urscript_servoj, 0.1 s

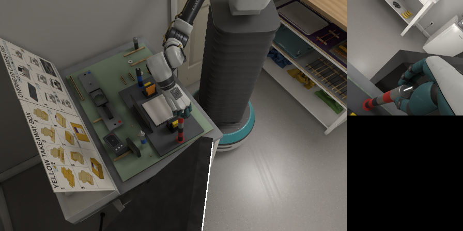R joints 37 31 91 54 -97 -31, 545 -347 1074, -1 0 -100, 76 65 -1, 18, tips 15 29 124, 23 62 125, 6 62 125, -9 40 58, -21 39 53. Torso joints 447. Base. Camera 1103 -390 1948, -53 1 -85, 4 100 -1
servoj([0.6385, 0.5395, 1.5810, 0.9428, -1.6922, -0.5412])
rq_move(207)
set_thumb([0.015, 0.029, 0.124])
set_index([0.023, 0.062, 0.125])
set_middle([0.006, 0.062, 0.125])
set_ring([-0.009, 0.040, 0.058])
set_little([-0.021, 0.039, 0.053])
set_torso([0.447])
set_base([0.000, 0.000, 0.0000])

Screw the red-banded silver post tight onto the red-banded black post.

servoj([0.5325, 0.4545, 1.7558, 0.5633, -1.6224, -0.0662])
rq_move(245)
set_thumb([0.017, 0.041, 0.121])
set_index([0.023, 0.057, 0.124])
set_middle([0.006, 0.057, 0.123])
set_ring([-0.010, 0.041, 0.057])
set_little([-0.021, 0.040, 0.052])
